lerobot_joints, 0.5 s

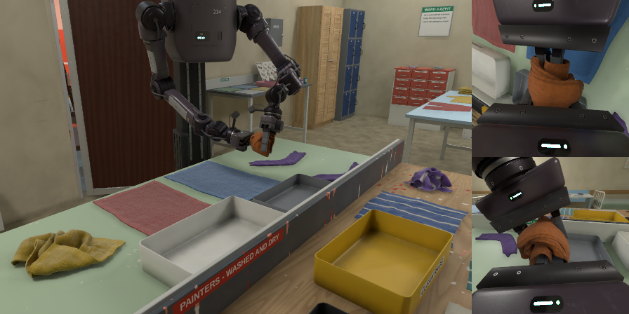R joints -17 -9 -13 82 -20 7 156, 480 60 174, 82 55 -17, 57 -82 7, 4. L joints 29 28 -46 88 -63 -40 142, 486 61 164, 20 -31 -93, -52 77 -37, 47. Torso joints 946. Base. Camera 1564 -671 562, -83 46 -31, 49 87 0
{"right_j1.pos": -16.7, "right_j2.pos": -9.2, "right_j3.pos": -13.5, "right_j4.pos": 81.8, "right_j5.pos": -20.5, "right_j6.pos": 6.7, "right_j7.pos": 156.1, "right_grip.pos": 4, "left_j1.pos": 28.8, "left_j2.pos": 28.0, "left_j3.pos": -46.1, "left_j4.pos": 87.7, "left_j5.pos": -62.9, "left_j6.pos": -40.3, "left_j7.pos": 142.4, "left_grip.pos": 42, "t1.pos": 945.6, "forward.pos": 0.0, "left.pos": 0.0, "turn_left.pos": 0.0}

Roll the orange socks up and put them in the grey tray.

{"right_j1.pos": -16.6, "right_j2.pos": -7.7, "right_j3.pos": -16.1, "right_j4.pos": 82.1, "right_j5.pos": -17.4, "right_j6.pos": 7.3, "right_j7.pos": 158.1, "right_grip.pos": 17, "left_j1.pos": 28.5, "left_j2.pos": 28.3, "left_j3.pos": -46.0, "left_j4.pos": 87.8, "left_j5.pos": -62.7, "left_j6.pos": -40.0, "left_j7.pos": 142.2, "left_grip.pos": 41, "t1.pos": 945.6, "forward.pos": 0.0, "left.pos": 0.0, "turn_left.pos": 0.0}
